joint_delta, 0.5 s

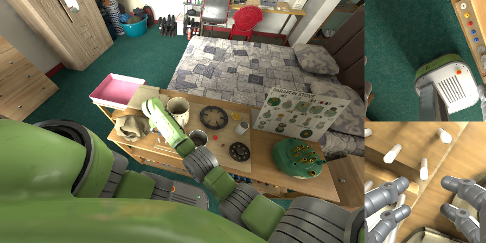R joints -54 20 46 34 140 113 77, 423 251 108, 12 7 -99, -50 87 0, 35, tips 18 -25 147, 18 26 147, -18 26 147, -18 -26 146. L joints 90 -35 67 71 47 -130 107, 83 528 59, 0 0 -100, 87 -50 0, 126, tips 18 74 147, 18 -74 147, -18 -74 147, -18 74 147. Torso joints 750. Base. Camera 98 20 782, 51 14 -85, 26 -97 0

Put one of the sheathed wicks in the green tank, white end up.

R501504460505523454525480t500510500i500489500m500489500r500508500 B500500500
